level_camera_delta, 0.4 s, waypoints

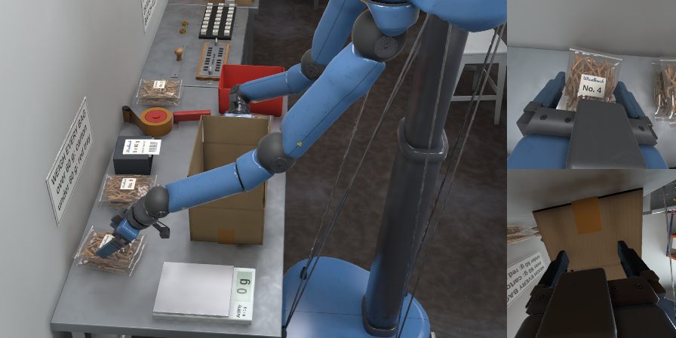R -29 1217 1550, -5 24 -97, 100 0 -5, 94. L -358 1230 1164, -66 74 13, 19 0 98, 94. Base. Camera 2112, 1 64 77, 100 -2 0

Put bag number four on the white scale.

R502499500500500500500 L500524500500500500490 B500500500
